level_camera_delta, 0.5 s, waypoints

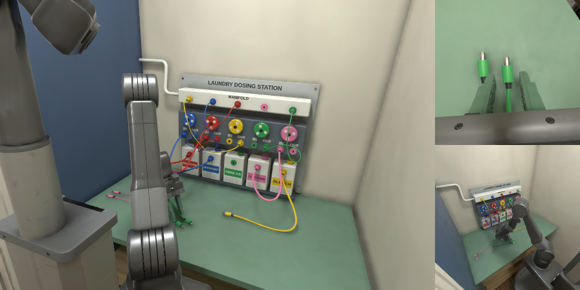R -140 611 831, 34 87 -36, -72 -1 -70, 30. Base. Camera 663, 1 35 94, 100 -4 0

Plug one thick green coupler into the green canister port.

R508533492499501498500
